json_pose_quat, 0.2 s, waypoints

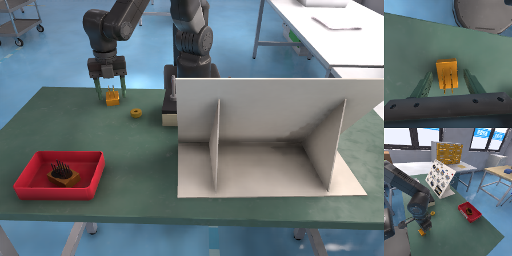R 350 -299 26, 1 0 -100, -15 99 0, 64. Base. Camera 1195 -120 485, -81 8 -58, 9 100 1
{"arm": {"position": [0.350, -0.299, 0.026], "rotation": [0.004, -0.076, 0.997, 0.000], "gripper": 0.064}, "base": [0.000, 0.000, 0.000]}

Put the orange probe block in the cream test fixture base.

{"arm": {"rotation": [0.003, -0.076, 0.997, 0.001], "gripper": 0.025}}
